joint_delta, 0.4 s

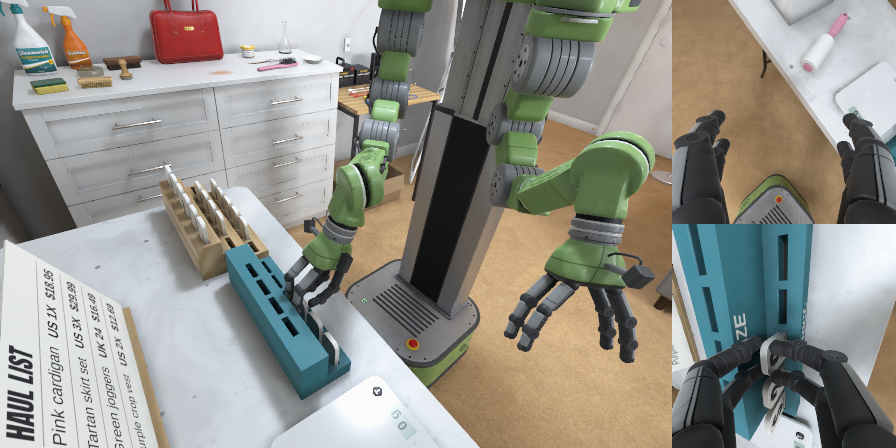R joints -37 24 35 46 18 -106 -108, 609 116 67, 40 -4 -92, -92 6 -40, 9, tips 18 -32 147, 18 -7 134, -18 -8 134, -18 -30 146. L joints 41 -26 75 83 133 131 -129, 421 490 187, 36 31 -88, 74 -67 8, 126, tips 18 74 147, 18 -74 147, -18 -74 147, -18 74 147. Torso joints 618. Base. Camera 895 496 611, -54 -59 -60, -77 64 6

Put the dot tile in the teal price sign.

R526447593546564390510499t500500500i500500500m500500500r500499501 L500499501501499500500500 B500500500
